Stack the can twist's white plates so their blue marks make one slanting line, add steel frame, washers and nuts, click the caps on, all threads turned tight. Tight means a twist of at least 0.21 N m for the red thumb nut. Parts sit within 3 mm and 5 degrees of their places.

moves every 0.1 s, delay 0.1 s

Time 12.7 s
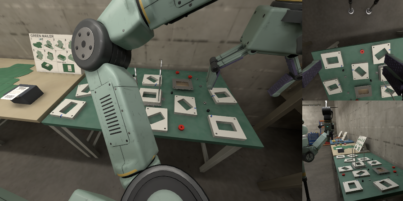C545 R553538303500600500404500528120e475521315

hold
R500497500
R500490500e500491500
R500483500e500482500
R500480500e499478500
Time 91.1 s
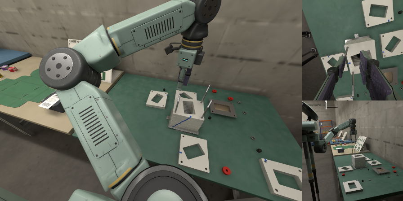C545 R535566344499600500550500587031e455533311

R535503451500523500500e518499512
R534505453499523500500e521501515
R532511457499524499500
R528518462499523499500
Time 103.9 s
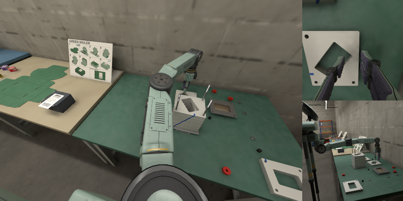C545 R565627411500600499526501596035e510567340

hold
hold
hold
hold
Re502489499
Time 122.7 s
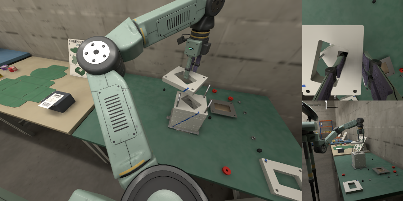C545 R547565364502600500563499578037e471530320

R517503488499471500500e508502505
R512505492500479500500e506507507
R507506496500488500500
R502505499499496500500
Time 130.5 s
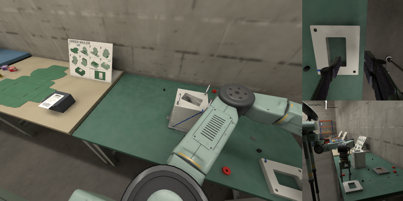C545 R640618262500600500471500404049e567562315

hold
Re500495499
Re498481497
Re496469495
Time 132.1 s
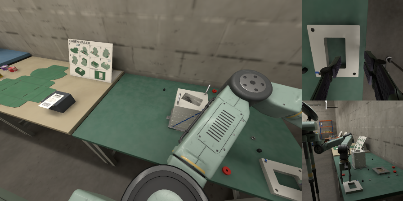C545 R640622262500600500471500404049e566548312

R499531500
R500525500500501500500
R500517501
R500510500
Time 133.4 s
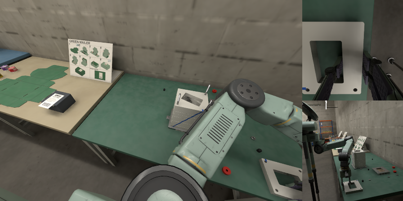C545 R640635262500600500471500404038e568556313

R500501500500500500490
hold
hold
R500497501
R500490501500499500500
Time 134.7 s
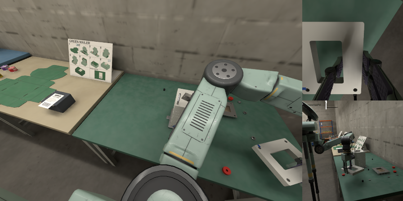C545 R628605275501600500527499404037e552545322

R472451531500463501500
R472451532500462501500e464477505
R472452533501462501500e467485506
R471456534501463501500e467487505
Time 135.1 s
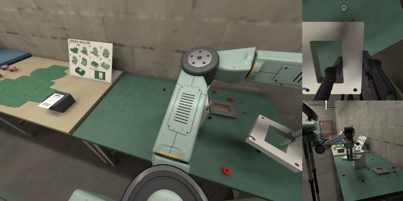C545 R616584289501600500573499432037e536538327

R469462537500463501500
R466469538500463501500
R464476540500463501500e460495504
R463482543500463501500e462503506
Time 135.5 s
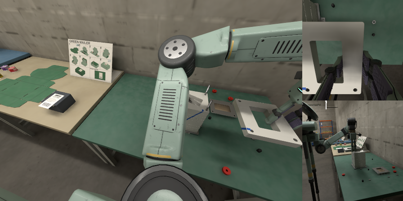C545 R602569304501600500598499479037e520532328

R461490547500463501500e458501503
R459495547500463501500
R458497548500463501500
R457499549500463501500
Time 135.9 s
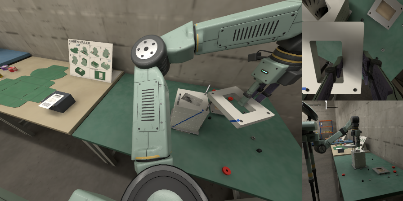C545 R586566324501600500594499533037e502532329

R457499549500463501500
R458499548500464501500e467498491
R458499548500463501500e472499491
R460501546500465501500
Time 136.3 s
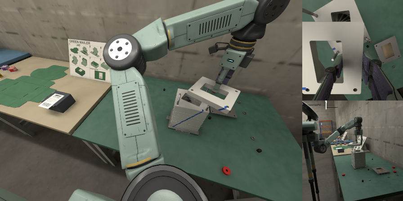C545 R568566344500600500563500578037e485530326

R467503537501472501500
R477505526501480501500
R488506514500489501500
R496505506
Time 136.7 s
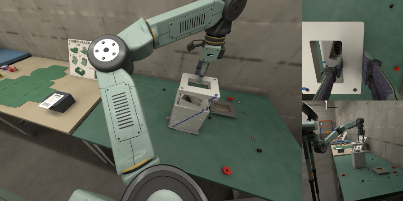C545 R555567359500600500530500595037e477530322

R500503501500500500500
hold
hold
R500499499499500500500
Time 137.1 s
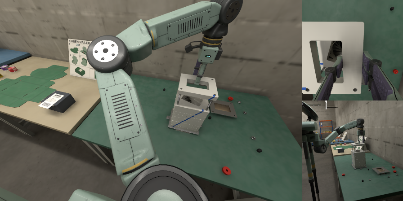C545 R555569359500600501529500596037e476530322

hold
hold
hold
R500501500
R500503500499500500500
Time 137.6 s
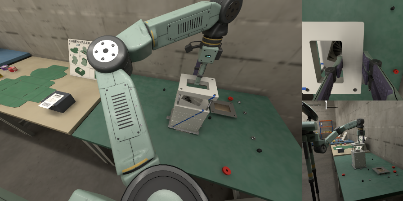C545 R555569359500600500529500596037e476531322

R500505500
R500505500
R500505500
R500503500
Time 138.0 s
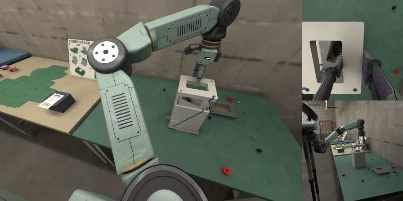C545 R555571359500600499529501596037e475531323

R500502500
hold
hold
hold
R500503500
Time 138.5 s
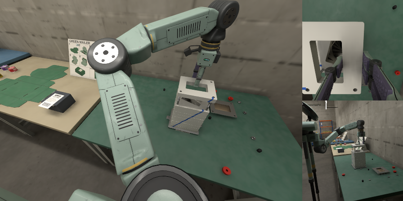C545 R555572359500600499529501596037e475532323

R500510500
R499519500
R499525499
R500526499
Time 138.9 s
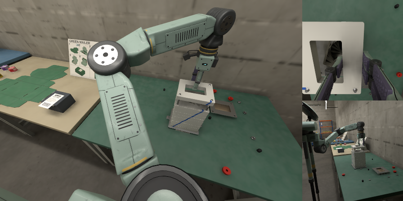C545 R555578359500600500529501596037e474534323

R500522500
R500514500
R500506500
R500502500
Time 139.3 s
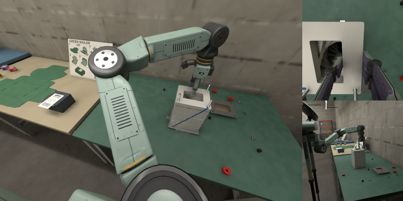C545 R555586359500600499529501596037e473537325

R500501500500500500510
R500500500500500500508
hold
hold
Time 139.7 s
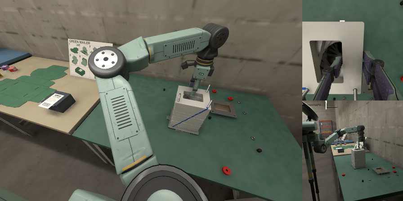C545 R555587359500600500529500596046e472538325

hold
hold
R500492500
R500481500e503495499
R500466499e506489497
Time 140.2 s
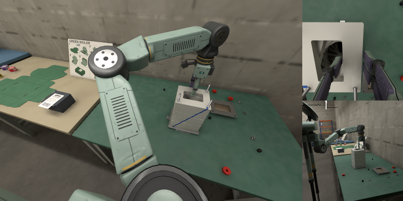C545 R555584359500600500529501596046e473537325

R500456499
R500462500
R500473500
R500487500
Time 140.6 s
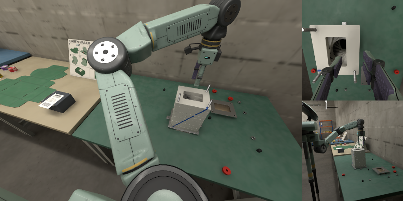C545 R555569359500600500529500596046e475531323

hold
hold
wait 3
B500498500
B501495500
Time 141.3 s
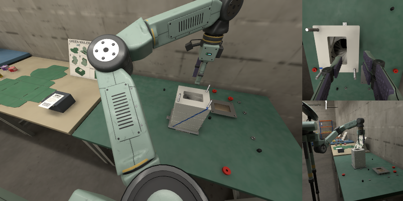C545 R555567359500600500529500596046e476530322

B501491500
B501487500
B502483500
B502480500
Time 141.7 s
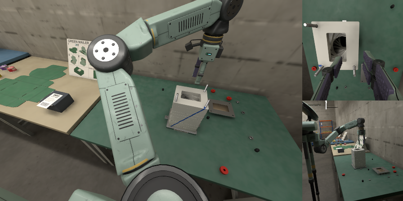C545 R555567359500600500529501596046e476530322

B503477500
B503474500
B503471501
B503468501
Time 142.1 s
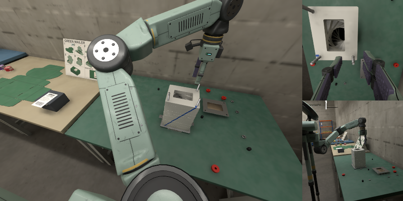C545 R555567359500600500529500596046e476530322

B504465500
B504464500
B504462500
B504459501
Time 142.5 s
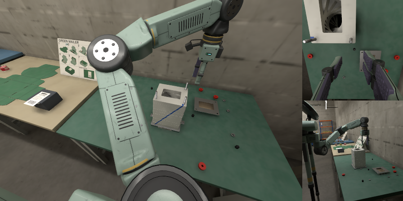C545 R555567359500600500529501596046e476530322

B504457500
B505457500
B505455500
B505455501
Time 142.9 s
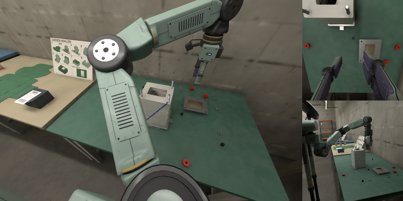C545 R555567359500600500529500596046e476530322

B505454501
B505455500
B505455500
B505455500
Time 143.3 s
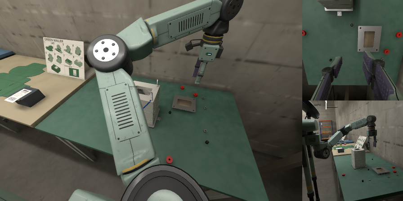C545 R555567359500600500529500596046e476530322

B504456501
B504457501
B504459500
B505460500
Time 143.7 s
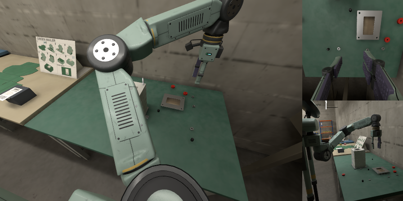C545 R555567359500600500529500596046e476530322

B504463500
B504464501
B503466500
B503470500
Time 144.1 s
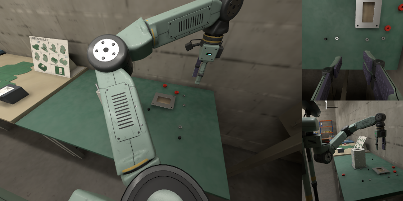C545 R555567359500600500529501596046e476530322

B503472500
B503476500
B502479500
B502483500
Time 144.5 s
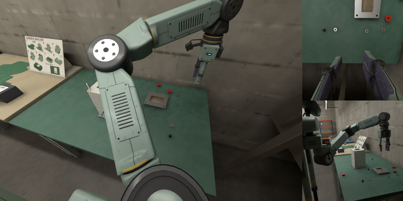C545 R555567359500600500529501596046e476530322

B502487500
B501490500
B500493500
hold
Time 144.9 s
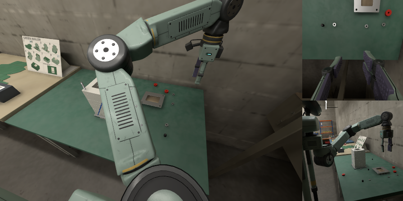C545 R555567359500600500529501596046e476530322

hold
hold
hold
hold
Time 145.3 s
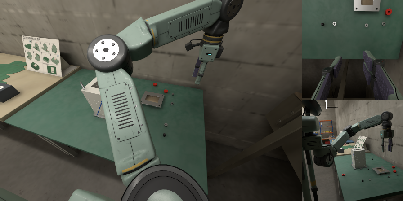C545 R555567359500600500529501596046e476530322

R489512511
R477524522
R469534530
R466539532
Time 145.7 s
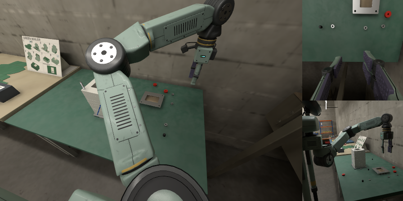C545 R550572363500600500529501596046e473533323

R465542533
R465541533
R466540533
R467540532
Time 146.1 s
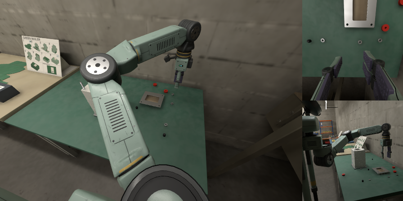C545 R536589377500600499529501596046e465543324

R465541533501500500500
R465541533
R466540532
R466541532
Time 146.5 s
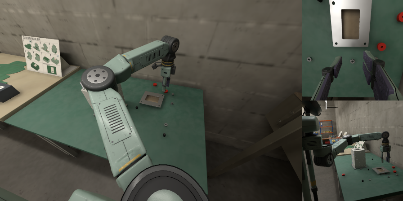C545 R522606391500600499529501596046e461553325

R470539529
R476536524
R486527514
R495517506
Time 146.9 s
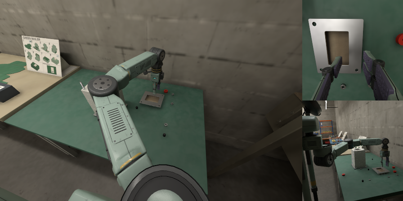C545 R509623403500600499529501596046e461562327

R500507502
hold
hold
hold
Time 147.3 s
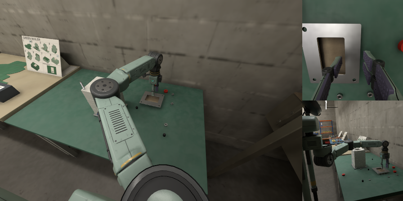C545 R507627405500600500529500596046e461564327

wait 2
R500502500
R500505500
R499509500
R499511500501501500500
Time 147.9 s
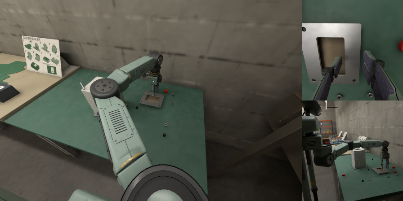C545 R507628405500600500529500596046e461565327

R499510500
R500506500e499508501
Re500505501
hold
